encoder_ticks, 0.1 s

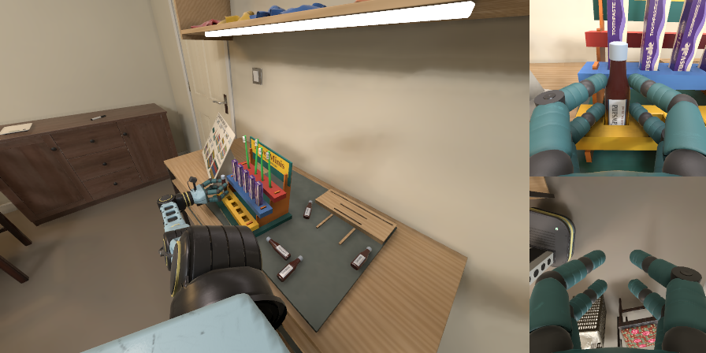R joints 21 115 -20 97 113 -89 72, 363 -527 272, 1 -2 -100, 28 -96 2, 24, tips 19 -20 131, 19 20 131, -19 20 131, -19 -20 131. L joints -21 39 103 37 103 -90 -10, 134 762 107, 97 23 0, 23 -97 1, 20, tips 19 18 131, 19 -18 130, -19 -22 130, -19 21 131. Torso joints 665. Base. Head 70 34. Camera 80 83 604, 28 78 -56, 94 -34 0
2283,3357,1822,3154,3329,1037,2872,24,19,-20,131,19,20,131,-19,20,131,-19,-20,131,1805,2488,3225,2466,3217,1022,1929,20,19,18,131,19,-18,130,-19,-22,130,-19,21,131,665,0,0,2048,2846,2436

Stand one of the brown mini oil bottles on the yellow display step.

2283,3358,1822,3154,3329,1037,2871,24,19,-20,131,19,20,131,-19,20,131,-19,-21,131,1805,2488,3225,2467,3216,1023,1930,27,19,22,130,19,-21,130,-19,-25,130,-19,24,131,665,0,0,2048,2846,2436
